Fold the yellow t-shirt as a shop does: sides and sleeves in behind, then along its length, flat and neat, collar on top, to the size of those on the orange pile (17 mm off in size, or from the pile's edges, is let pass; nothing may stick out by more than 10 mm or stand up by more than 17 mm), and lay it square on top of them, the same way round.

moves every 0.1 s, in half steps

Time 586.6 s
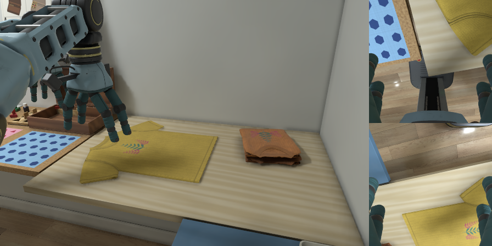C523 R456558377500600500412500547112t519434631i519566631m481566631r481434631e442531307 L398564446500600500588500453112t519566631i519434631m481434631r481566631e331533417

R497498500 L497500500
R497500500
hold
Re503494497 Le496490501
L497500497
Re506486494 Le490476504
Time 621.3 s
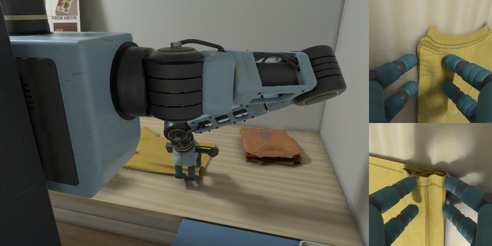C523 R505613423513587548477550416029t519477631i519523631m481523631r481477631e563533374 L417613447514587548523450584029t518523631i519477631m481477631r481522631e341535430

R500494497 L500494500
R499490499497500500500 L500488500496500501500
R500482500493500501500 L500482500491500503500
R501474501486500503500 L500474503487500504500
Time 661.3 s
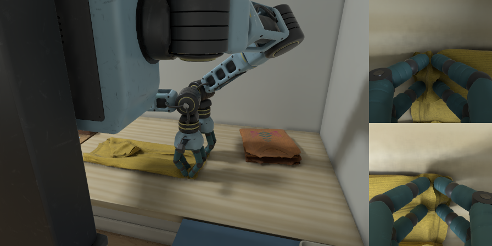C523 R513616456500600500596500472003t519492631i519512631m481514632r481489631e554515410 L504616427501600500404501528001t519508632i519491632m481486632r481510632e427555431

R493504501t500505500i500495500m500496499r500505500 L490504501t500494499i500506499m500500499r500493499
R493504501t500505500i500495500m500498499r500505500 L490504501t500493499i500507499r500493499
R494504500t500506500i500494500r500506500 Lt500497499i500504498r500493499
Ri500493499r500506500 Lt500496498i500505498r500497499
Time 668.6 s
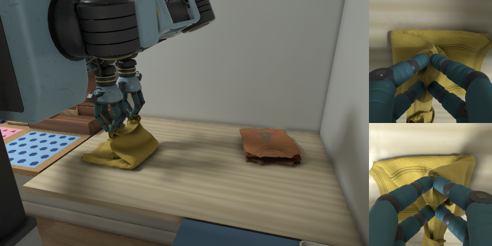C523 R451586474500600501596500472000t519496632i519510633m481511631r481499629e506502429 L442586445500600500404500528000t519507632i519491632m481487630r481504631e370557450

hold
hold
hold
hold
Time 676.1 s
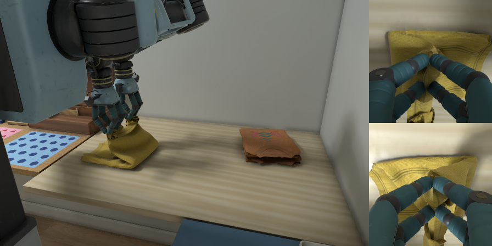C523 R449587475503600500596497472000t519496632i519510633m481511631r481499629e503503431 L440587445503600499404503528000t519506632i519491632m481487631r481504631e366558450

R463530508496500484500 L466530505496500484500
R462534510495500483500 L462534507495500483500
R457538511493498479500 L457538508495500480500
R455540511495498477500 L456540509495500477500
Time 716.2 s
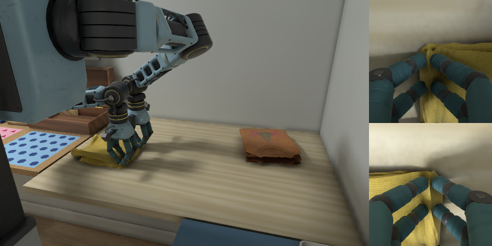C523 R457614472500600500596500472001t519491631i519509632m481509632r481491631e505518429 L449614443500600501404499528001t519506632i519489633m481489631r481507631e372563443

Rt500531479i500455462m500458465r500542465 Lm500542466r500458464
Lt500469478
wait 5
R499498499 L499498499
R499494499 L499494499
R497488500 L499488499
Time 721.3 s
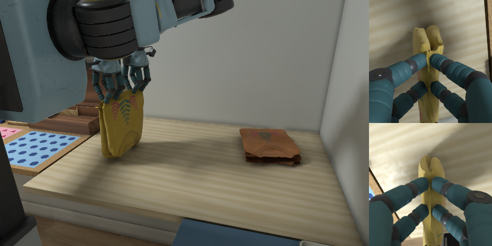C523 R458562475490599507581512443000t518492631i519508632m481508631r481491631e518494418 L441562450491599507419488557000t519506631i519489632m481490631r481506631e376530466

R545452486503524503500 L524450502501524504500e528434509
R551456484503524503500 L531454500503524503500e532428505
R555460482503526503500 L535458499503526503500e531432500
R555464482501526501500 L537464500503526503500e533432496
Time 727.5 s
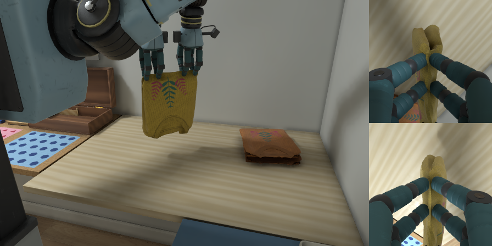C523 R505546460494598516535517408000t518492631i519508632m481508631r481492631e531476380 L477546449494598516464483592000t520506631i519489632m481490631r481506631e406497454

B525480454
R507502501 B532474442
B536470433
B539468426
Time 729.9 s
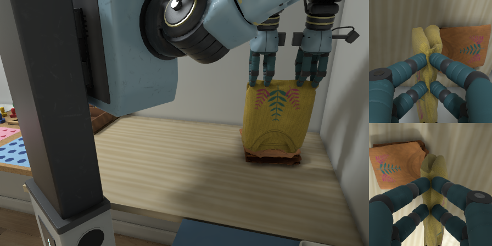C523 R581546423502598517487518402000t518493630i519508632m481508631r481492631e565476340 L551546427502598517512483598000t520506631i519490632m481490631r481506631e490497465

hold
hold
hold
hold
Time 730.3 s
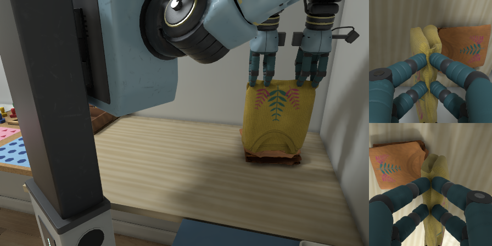C523 R581546423502598517487518402000t519493630i519508632m481508631r481492631e565476340 L551546427502598517512483598000t520506631i519490632m481490631r481506631e490497465

hold
hold
hold
hold
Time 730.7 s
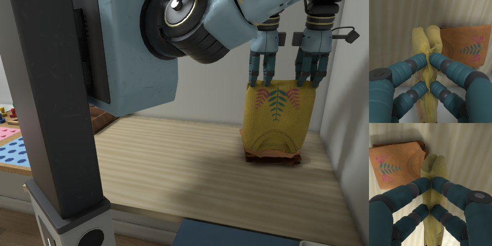C523 R581546423502598517487518402000t519493630i519508632m481508631r481492631e565476340 L551546427502598517512483598000t520506631i519490632m481490631r481506631e490497465

hold
hold
hold
hold
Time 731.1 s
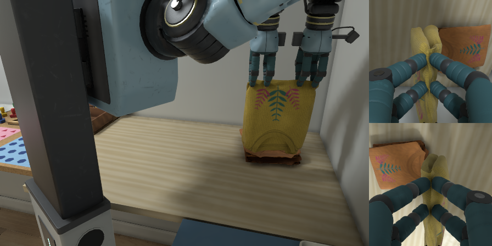C523 R581546423502598517487518402000t519493630i519508632m481508631r481492631e565476340 L551546427502598517512483598000t520506631i519490632m481490631r481506631e490497465

hold
hold
hold
hold
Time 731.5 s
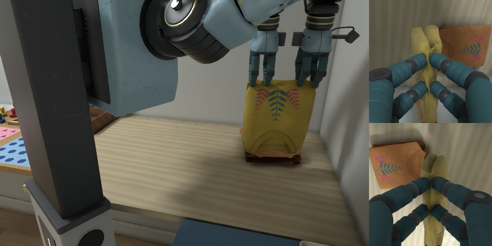C523 R581546423502598517487518402000t519493630i519508632m481508631r481492631e565476340 L551546427502598517512483598000t520506631i519490632m481490631r481506631e490497465

hold
hold
hold
hold
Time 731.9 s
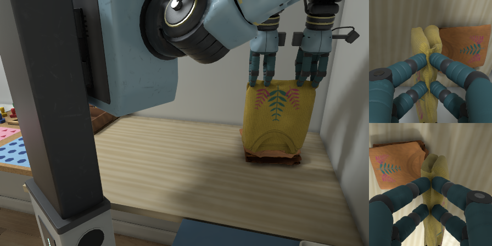C523 R581546423502598517487518402000t519493630i519508632m481508631r481492631e565476340 L551546427502598517512483598000t520506631i519490632m481490631r481506631e490497465

hold
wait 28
Rt499529481
R499498501 L497500500
R503500503499496499500 L501500501499498499500
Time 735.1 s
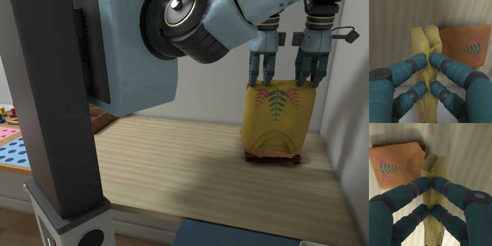C523 R581546423502598517487518402000t519493630i519508632m481508631r481492631e565476340 L551546427502598517512483598000t520506631i519490632m481490631r481506631e490497465

R508504506497494500500e510510513 L507504501497496500500
R513506507497494500500e513514516 L511504503497494500500
R515508510496494501500e514518517 L513508504497494500500
R517508511497494500500e513514521 L516508504497494500500
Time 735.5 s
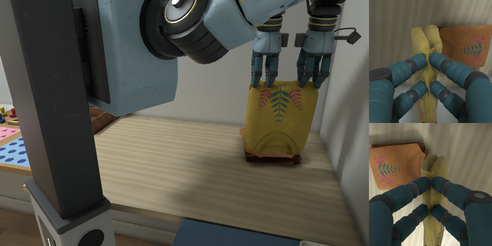C523 R584547424501599516491516402000t519493630i519508632m481508631r481492631e567478342 L553547427501599516509484598000t520506631i519490632m481490631r481506631e491498464

R517510514496492499500e512514524 L514512506496494499500
R517514514496492499500e512512527 L515514507496494499500
R517518517496494499500e514514528 L514516511496494499500
R515520519497496500500e514516528 L514518514497494500500
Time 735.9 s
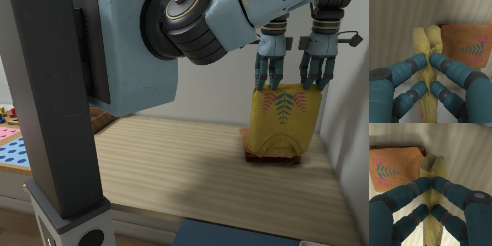C523 R587550427501599513495513401000t519493630i519508632m481508631r481492631e569480346 L557550428501599513505487599000t520506631i519490632m481490631r481506631e491500462

R511524520499496499500e512518527 L511524517497496500500
R505528520e514524523 L505530517
R501532521e515530521 L501534518
R498534521e515534521 L497534520
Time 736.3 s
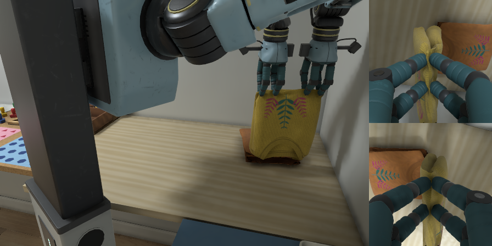C523 R589555430501599512497512401000t519493630i519508632m481508631r481492631e572484350 L559555431500599512503488599000t520506631i519490632m481490631r481506631e492502462

R497532523e514532523 L496532524
R496528524e511526526 L495528527
R495522527e508520528 L495522527
R497518528 L495516527
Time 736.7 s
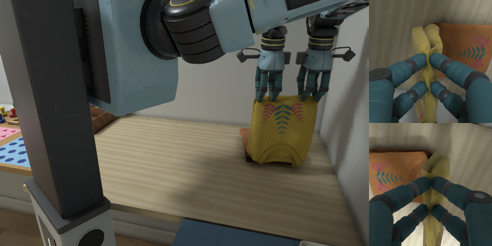C523 R589560434501599512497512401000t519493630i519508632m481508631r481492631e574488354 L559560435500599512504488599000t520506631i519490632m481490631r481506631e491505465

R497512528503500500500 L497512528503500500500
R498508527 L495508527
R497506523 L497508525
R498504521 L497506523
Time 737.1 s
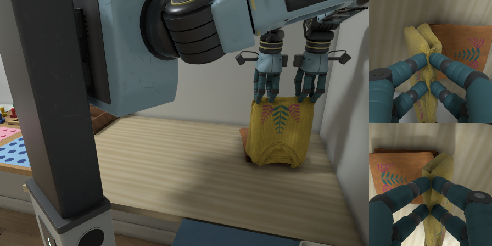C523 R589562439500599513497513401000t519494630i519508632m481508631r481492631e574489359 L559562440500599513503487599000t520506631i519490632m481490631r481506631e490506468

R497502520 L497504523
R497502520503500500500 L497500520
R497500517 L496500516501500499500
hold
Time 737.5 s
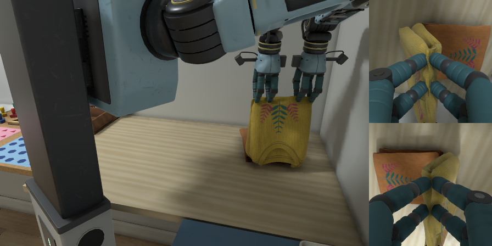C523 R589563443500599514497514401000t519494630i519508632m481508631r481492631e574490362 L559563444500599513503487599000t520506631i519490632m481490631r481506631e489506469

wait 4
L496498501
hold
L494498500
hold
hold
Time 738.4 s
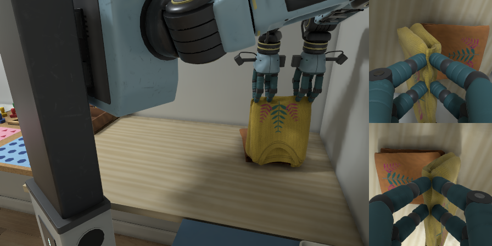C523 R589563443500599514497514401000t519494630i519508632m481508631r481492631e574490362 L559563444501599514503486599000t520506631i519490632m481490631r481506631e489506470

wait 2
R497502506 L496502507501500501500
R497506511 L496506513
R497510520501500499500 L497510520503500500500
R497512523 L497514523
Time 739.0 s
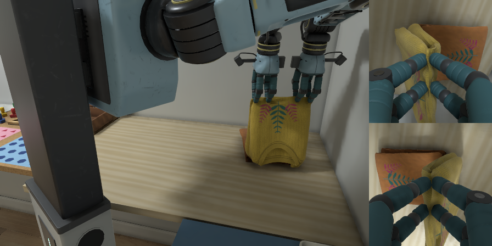C523 R589564444500599514497514401000t519494630i519508632m481508631r481492631e574490364 L559564445500599514503486599000t520506631i519490632m481490631r481506631e489506470

R498516527504500499500 L495516527503500500500
R498518530 L495520530503500500500
R497522534506500500500 L497522534504500499500
R498524538 L498526538504502499500
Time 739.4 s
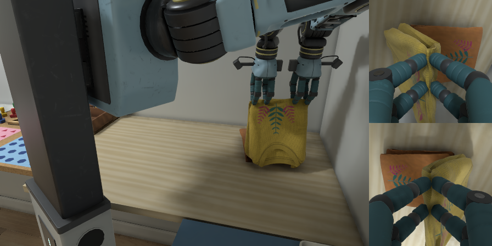C523 R590567450500599516497516401000t519494630i519508632m481508631r481492631e574492368 L559567451500599516503484599000t520506631i519490632m481490631r481506631e488508472

R497530542506500500500 L498528544506502500500
R498532544504500499500 L498532547506500500500
R500534545507500499500 L498534547506500500500
R498534544 L497534545506500500500
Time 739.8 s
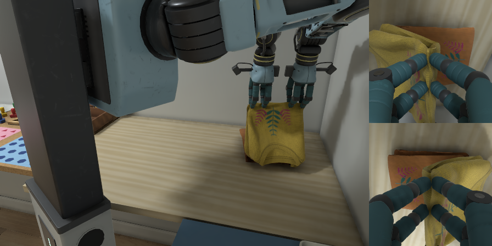C523 R590572456500598518497518402000t519494630i519508632m481507631r481492631e574495375 L559572458500598519503481598000t520506631i519490632m481490631r481506631e487510474

R498532544507500499500 L497532542
R497530540 L497532540504500499500
R498530535506500497500 L495530535504500499500
R497528531504500499500 L495528532504500499500
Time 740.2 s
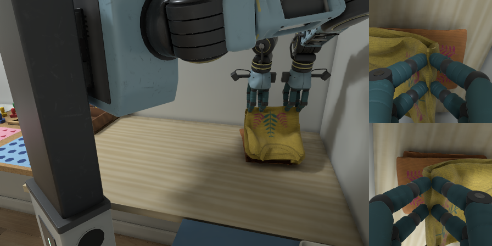C523 R590578464500598521497521402000t519494630i519508632m481507631r481491631e573500382 L560578465500598521503479598000t520506631i519490632m481490631r481506631e487513476

R498522527504500499500 L497522528504500499500
R497518523 L496520524
R497516520504500499500 L497516520503500500500
R497514517 L496514516
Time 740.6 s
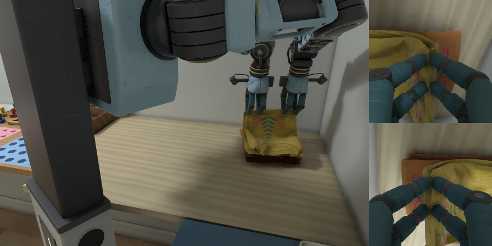C523 R590583469501597523497523403000t519494630i519508632m481507631r481491631e571503386 L560583470501597523503477597000t520506631i519490632m481490631r481506631e486514476

hold
hold
L496500501m500541467
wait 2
L497498500
hold
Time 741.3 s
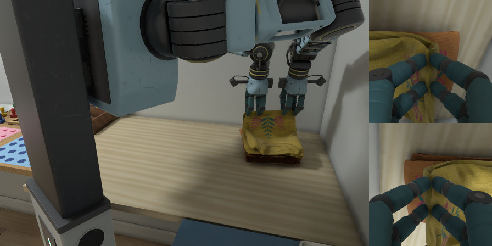C523 R590584471501597524497524403000t519494630i519508632m481507631r481491631e571504387 L560584472500597524503476597000t520506631i519490632m481490631r481506631e486515476

R497502503 L497500503501500499500
R497506506 L496506507
R497512511503500500500 L496512513503500500500
R497516517 L497516517
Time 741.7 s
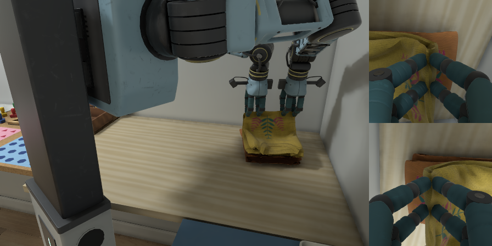C523 R590585472501597525497525403000t519494630i519508632m481507631r481491631e571505388 L560586473501597525503475597000t520506631i519490632m481490631r481506631e486516476

R498520521 L497520520503502500500
R497524525503500500500 L496524524504502499500
R497526528504500499500 L495528530506500500500
R497530534507500499500 L495530535506500500500
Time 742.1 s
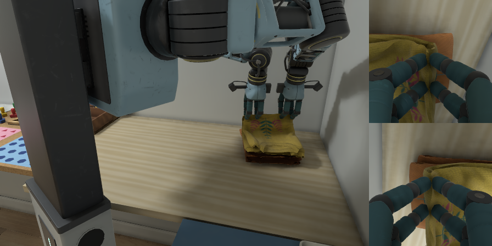C523 R591590477501596527497527404000t519494630i519508632m481507631r481491631e569509392 L560590478501596527503473596000t520506631i519490632m481490631r481506631e486518476

R497530537 L497532537506500500500
R498532538507500499500 L497532540506500500500
R498530535 L497530537504500499500
R497528534507502499500 L495528535504500499500
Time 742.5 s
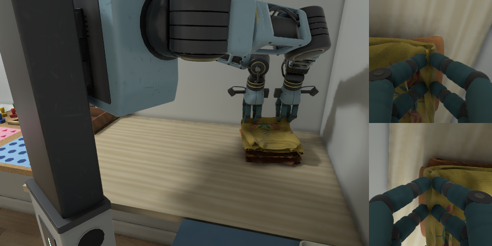C523 R591596483501596530497530405000t519494630i519508632m481507631r481491631e564516399 L560596484500596529503471596000t520506631i519490632m481490631r481506631e486521474

R497524531 L497522531506500497500
R498520527504500499500 L495518527506500500500
R498516521504500499500 L496514521506500500500
R497512517 L496512518
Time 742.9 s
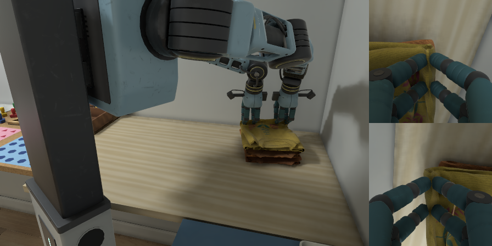C523 R591599488501595532497532405000t519494630i519508632m481507631r481491631e558522405 L560599489501595532503468595000t520506631i519490632m481490631r481506631e486524472

R497508511 L497508514
hold
hold
R497498497501500499500
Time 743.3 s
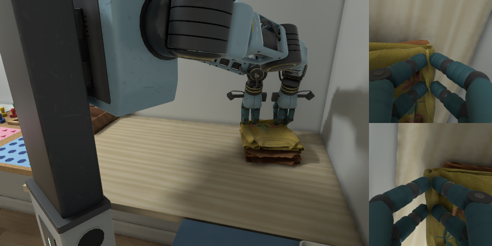C523 R591600490501595532497532405000t519494630i519508632m481507631r481491631e555524408 L561600490501595532503468595000t520506631i519490632m481490631r481506631e487525471

hold
hold
hold
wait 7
R496490493 L494492494
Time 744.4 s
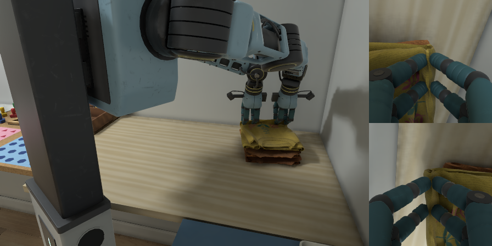C523 R591600490501594533497533406000t519494630i519508632m481507631r481491631e555524407 L561600490501595532503468595000t520506631i519490632m481490631r481506631e487525471

R494482486499500499500 L494484489
R496476479 L495476483499502499500
R496472476 L495474480
R497470475497500500500 L495470477497500500500
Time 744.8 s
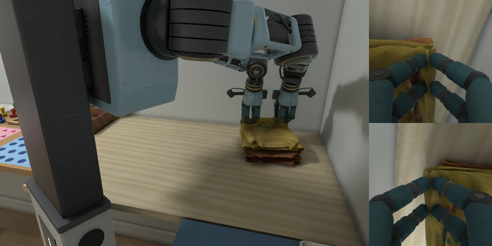C523 R591597487502595532497532405000t519494630i519508632m481507631r481491631e561519403 L560597488502595532504468595000t520506631i519490632m481490631r481506631e486522474

R495468474 L495470474
R495466472496500501500 L496466473496500501500
R495464469 L495464472
R495460466496500501500 L495462469496500501500
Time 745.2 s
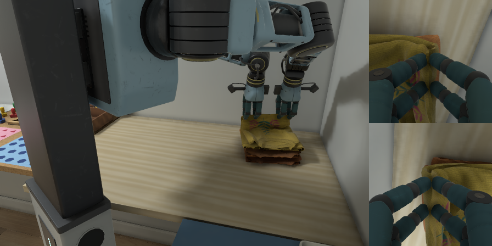C523 R591592483502595530497530405000t519494630i519508632m481507631r481492631e565514398 L560592484501595530503470595000t520506631i519490632m481490631r481506631e486519476

R496456465 L496458465496500499500
R496452462494500500500e517458472 L496454462494500500500e500488503
R496450456494500500500e516456470 L496450459494500500500e500482500
R496448453492500500500 L493448456493500501500
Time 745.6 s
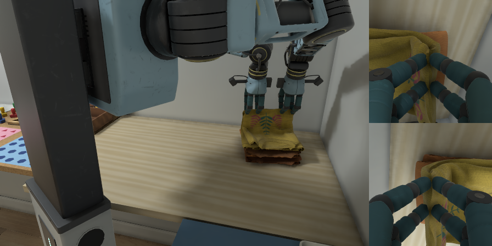C523 R591585477502596528497528404000t519494630i519508632m481507631r481492631e569506391 L560585477501596527503473596000t520506631i519490632m481490631r481506631e485516477

R495444452493500501500 L493446453493500501500
R495442449492500500500 L495444449492500500500
R495440446490500501500 L495442449492500500500
R495438443490500501500 L495440446492500500500
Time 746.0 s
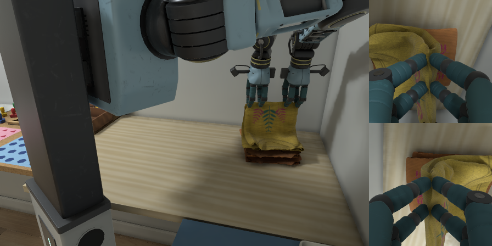C523 R590576468502597524497524403000t519494630i519508632m481507631r481492631e572498383 L560575469501597523503477597000t520506631i519490632m481490631r481506631e486511477

R495436443490500501500 L493440445492500500500
R495434443490500501500 L495438443490500501500
R495434443489500500500 L495436443490500501500
R495434443489500500500 L495436446490500501500
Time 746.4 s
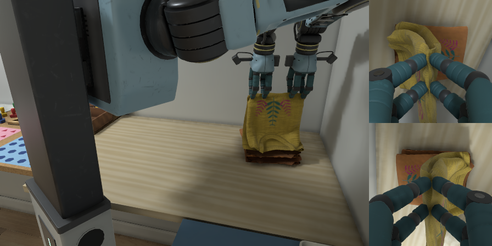C523 R590563457501598518496518402000t519494630i519508632m481507631r481492631e573492375 L559563458500599517503483598000t520506631i519490632m481490631r481506631e487507475

R495436446489500500500 L495436446490500498500
R495440446490500501500 L493442448490500498500
R495446446490500501500 L495448446492502500500
R495454443490500501500 L495456446490502501500
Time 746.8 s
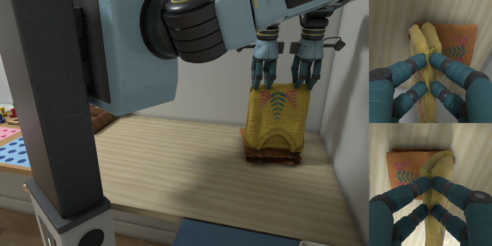C523 R589554448501599513496513401000t519494630i519508632m481507631r481492631e573487367 L559554448501599512504488599000t520506631i519490632m481490631r481506631e488503473

R495462443490500501500 L496462445490500501500
R495468443490500501500e496484467 L493470445492500500500
R495474446490500501500 L493476448492500500500
R495482449492500500500 L493484450
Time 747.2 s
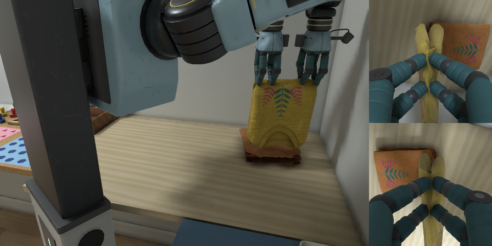C523 R589549439501600508496508400000t519494630i519508632m481508631r481492631e573484360 L559549440500600507504493600000t520506631i519490632m481490631r481506631e489501469

R496488453492500500500 L495490455494500500500
R495496458 L495496458494500500500
R496498462494500500500i500456462 L495500460
R496502465 L496502465494500500500
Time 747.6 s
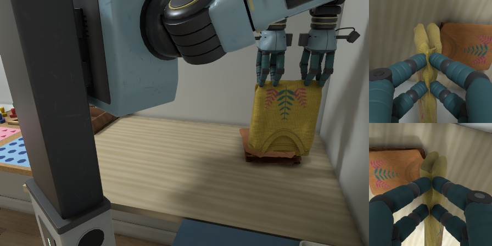C523 R589548431501600505496505400000t519494630i519509632m481507631r481492631e572484354 L558548431500600504503496600000t520506631i519490632m481490631r481506631e490501466

R496504467494498500500 L496504467
R496504467 L496504470
R495506472 L495506472497500500500
R497504480 L495504480
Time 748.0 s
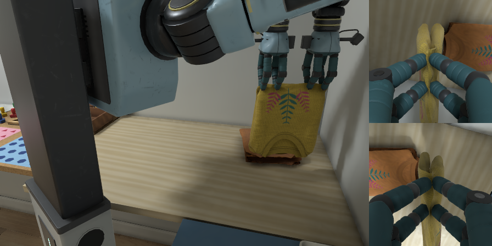C523 R589549425501600503497503400000t519494630i519509632m481507631r481492631e572486349 L558549426500600502503498600000t520506631i519489632m481490631r481506631e491501463

R496502490
hold
hold
hold
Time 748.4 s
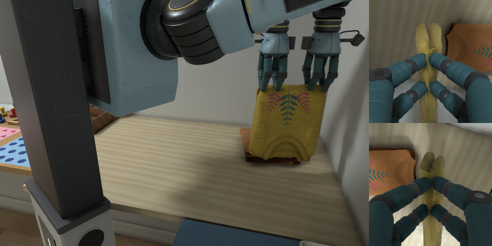C523 R589549425500600503497503400000t519494630i519509632m481507631r481492631e572486349 L558549426500600502503498600000t520506631i519489632m481490631r481506631e491501462

hold
R497498500499500501500
hold
R497498500
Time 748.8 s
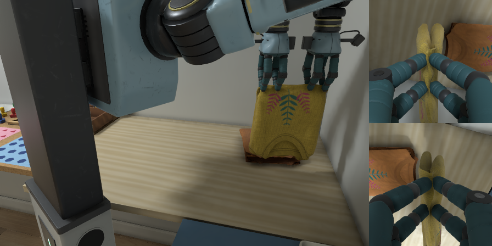C523 R589549425500600502497502400000t519494630i519509633m481507631r481492631e572486349 L558549425500600502503498600000t520506631i519489632m481490631r481506631e491501462

hold
hold
hold
hold
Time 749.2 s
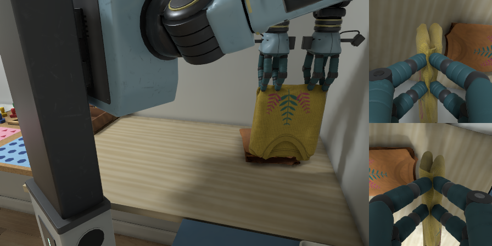C523 R589549424500600502497502400000t519494630i519509633m481507631r481492631e572486349 L558549426500600502503498600000t520506631i519489632m481490631r481506631e491501462

hold
hold
hold
hold
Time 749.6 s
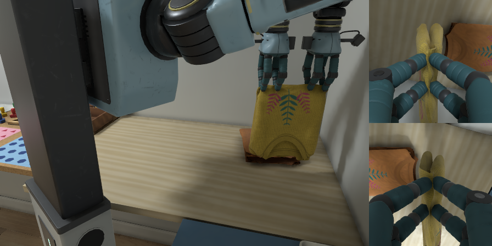C523 R589549425500600502497502400000t519494630i519509633m481507631r481492631e572486349 L558549426500600502503498600000t520506631i519489632m481490631r481506631e491501462

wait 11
R497504500 L496504501
R497512503 L497512503
R497518503 L496518504
R497520506 L497520506
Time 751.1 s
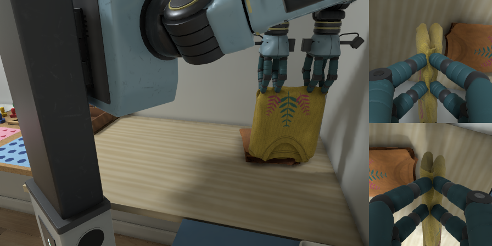C523 R589551425500600502497502400000t519495629i519509633m481507631r481492631e573486349 L558551426500600502503498600000t520506631i519489632m481490631r481506631e491502463

R499522507501500499500 L496522507501500499500
R498524510 L496524510
R497526511504500499500 L496528513503500500500
R497528514 L497530514503500500500
